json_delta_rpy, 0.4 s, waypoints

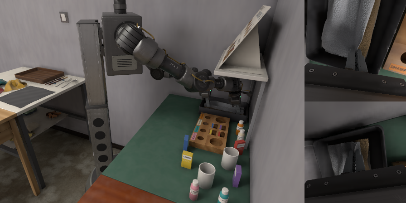R 749 -156 57, 41 2 -91, -53 -81 -25, 4. L 596 -47 57, 29 2 -96, -55 -81 -18, 4. Base. Camera -23 -1112 668, 19 87 -45, 98 -21 1

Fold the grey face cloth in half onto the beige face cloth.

{"right": {"position": {"x": -4.2, "y": -6.3, "z": -10.6}, "rotation": {"roll": -2.4, "pitch": 1.1, "yaw": -0.6}, "grip": 0.00}, "left": {"position": {"x": -4.3, "y": -6.8, "z": -10.7}, "rotation": {"roll": 0.6, "pitch": -0.9, "yaw": 0.4}, "grip": 0.00}, "base": {"forward": 0.3, "left": 0.0, "turn_left": 0.0}}
